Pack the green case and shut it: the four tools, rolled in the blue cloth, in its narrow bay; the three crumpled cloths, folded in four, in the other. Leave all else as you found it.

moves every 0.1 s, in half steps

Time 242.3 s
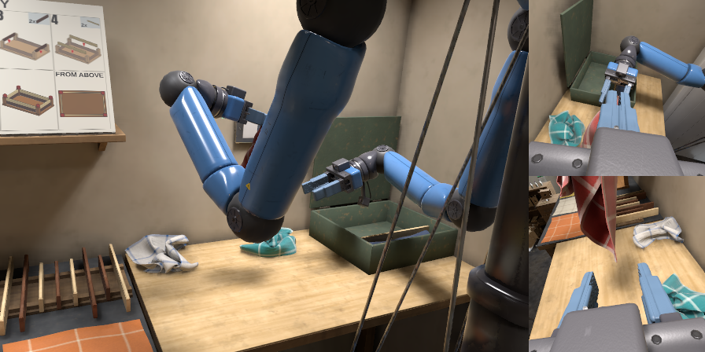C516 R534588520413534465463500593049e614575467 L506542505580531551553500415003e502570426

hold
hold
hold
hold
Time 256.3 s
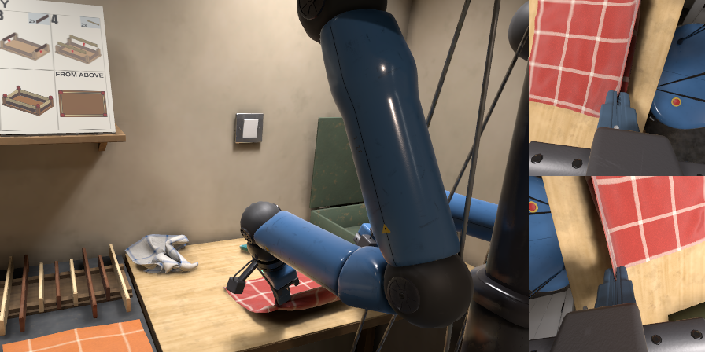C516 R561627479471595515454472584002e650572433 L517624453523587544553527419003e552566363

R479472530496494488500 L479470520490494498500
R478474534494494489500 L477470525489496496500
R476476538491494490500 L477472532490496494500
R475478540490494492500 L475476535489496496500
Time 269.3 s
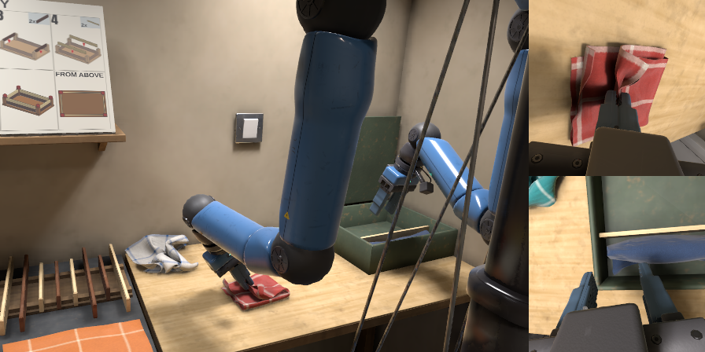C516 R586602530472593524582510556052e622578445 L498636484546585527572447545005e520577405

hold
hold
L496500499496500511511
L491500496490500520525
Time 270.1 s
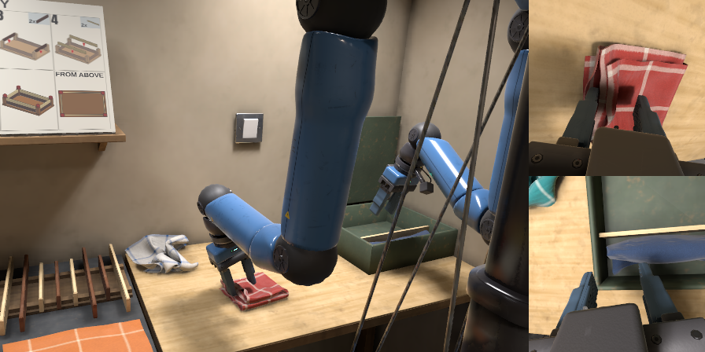C516 R586602530472593524582510556052e622578445 L495637482525596515582471550044e522578405

L488496493485500526500
L491496494487500521500
L495496496493500512500
hold
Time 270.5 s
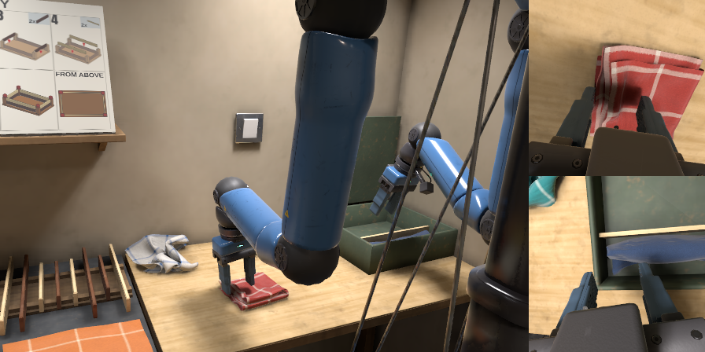C516 R586602530472593524582510556052e622578445 L493636481509599506585489552052e522578405

L500500500
hold
R496500499 L500498500499500502500
R482504491498502499500 L494488500
R465510480496502499500 L487476499502502505500
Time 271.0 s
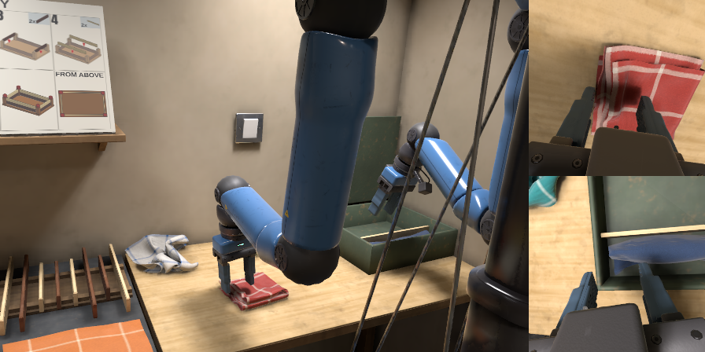C516 R584602529473593523582510556052e622578445 L493635481508600506585490552052e522577405

R445514470494500498500 L476466501505502509500
R431518464491500496497 L469460503504502510500
R425520461491500496500 L465462506506504511500
R426522460491500496500 L463466511509504510500
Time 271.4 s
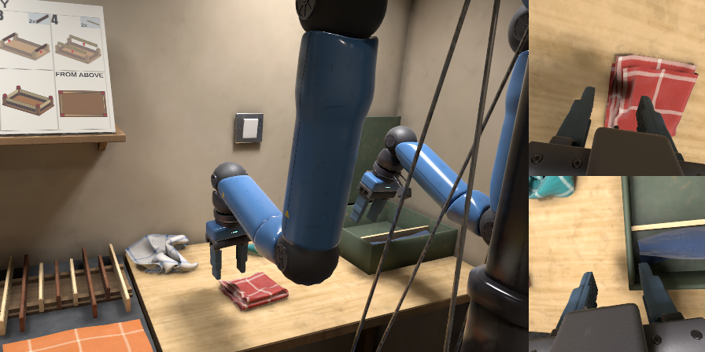C516 R570606522476595518583511555048e622578446 L487627482501600510587494550052e522577405

R426522460491500496500 L462470515509502510500
R427520462491500496500 L460472519511502511500
R428522460491500496500 L457472522512502509500
R426522460491500496500 L455474525512502509500
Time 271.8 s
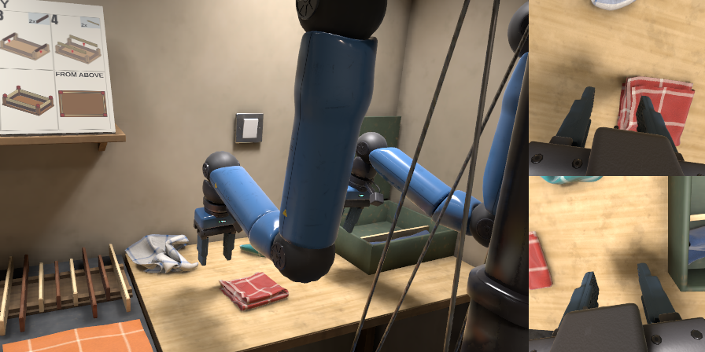C516 R553612513479597512584511554049e618578451 L477620486494598518588497548052e520577407

R424522459490498498497 L452478528511502511500
R423522461490498498500 L451482530511502511500
R425524461491498496500 L459486527510502508500
R428526460491500496500 L470492520509502506500
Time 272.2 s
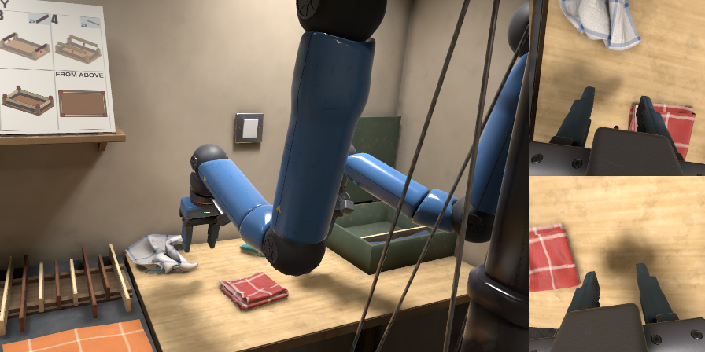C516 R536617504482598505583512554046e610577456 L467616492487596526589499546052e517577411

R429528461491500496500 L485496511
R433532462491498496500
R437538464491498496500
R442544468491500496500
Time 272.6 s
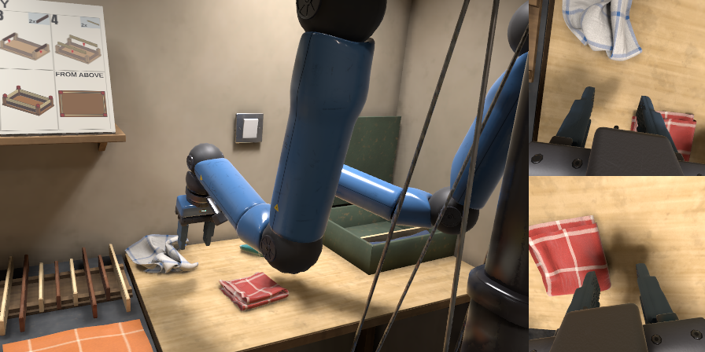C516 R521625495486599498584513553046e599574459 L465616493486595528589499546052e517576412

R454540475491500496500
R467532480
R483518489496500500500
hold
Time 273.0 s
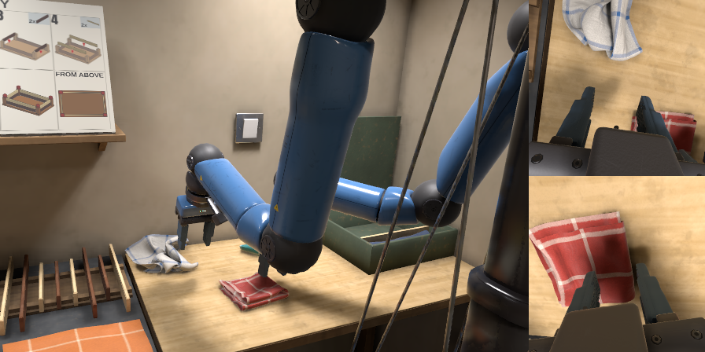C516 R513632491488599493584514553046e592572461 L465616493486595528589499546052e517576412

hold
hold
R500510500
R500520500
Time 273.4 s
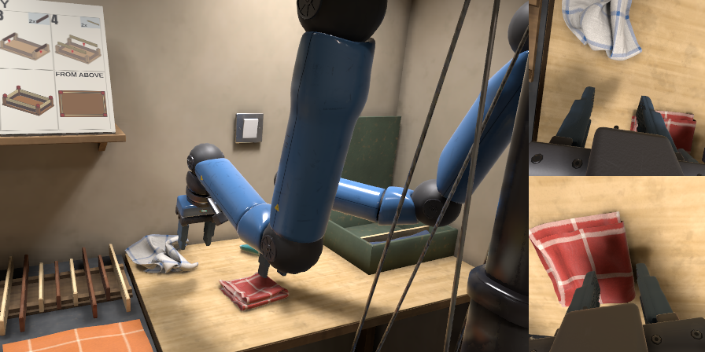C516 R513633491488599492584514552046e592572461 L465616493486595528589500546052e517576412

R500522500
R500520500
R500520500
R500520500
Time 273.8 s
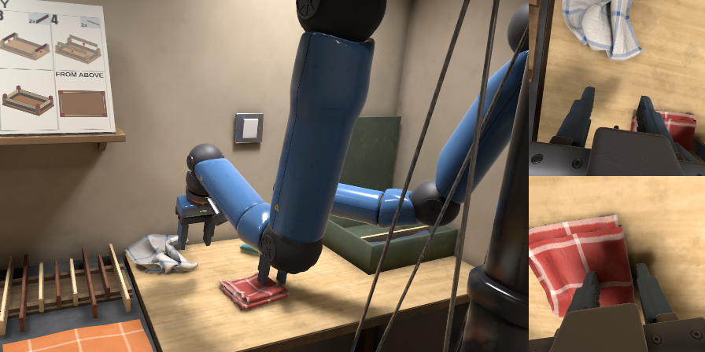C516 R513638491488599492584514552046e592572461 L465616493486595528589499546052e517576412

R500514500
R500506500500500500494
R498502499
R494500498499500504488
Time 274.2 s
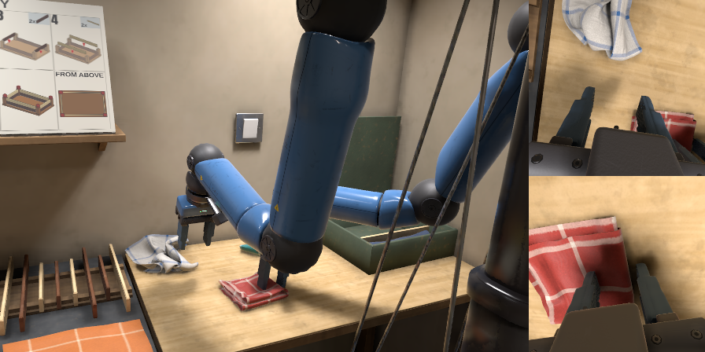C516 R513640491488599492584514553044e592572462 L465616493486595528589499546052e517576412

R493498495
R495498496499500504493
R495498496498500506500
R495500496499500504495
